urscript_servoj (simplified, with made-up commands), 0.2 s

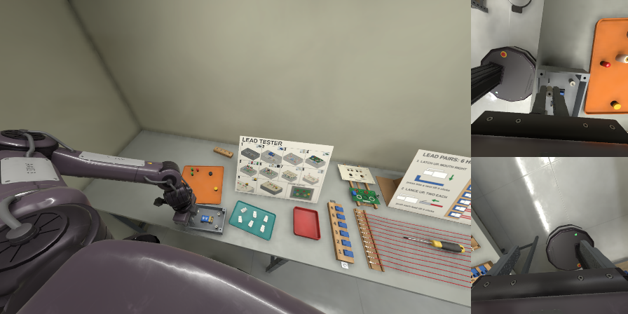R joints 65 130 -107 133 -53 -11 4, 135 -449 161, 0 0 -100, -99 12 0, 110. L joints 75 77 -117 124 -55 -25 55, 276 301 83, 0 0 -100, 97 26 0, 11. Torso joints 828. Base. Head 23 49. Camera 123 30 756, 61 26 -75, 39 -92 0
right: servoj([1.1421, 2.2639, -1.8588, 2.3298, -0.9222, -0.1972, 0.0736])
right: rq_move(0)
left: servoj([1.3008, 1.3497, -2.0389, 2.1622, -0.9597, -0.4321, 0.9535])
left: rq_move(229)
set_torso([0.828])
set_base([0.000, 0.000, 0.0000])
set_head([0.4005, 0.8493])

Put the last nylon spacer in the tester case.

right: servoj([1.1420, 2.2648, -1.8595, 2.3298, -0.9212, -0.1972, 0.0723])
left: servoj([1.2692, 1.3297, -2.0506, 2.1383, -0.9134, -0.4465, 0.9354])
left: rq_move(239)
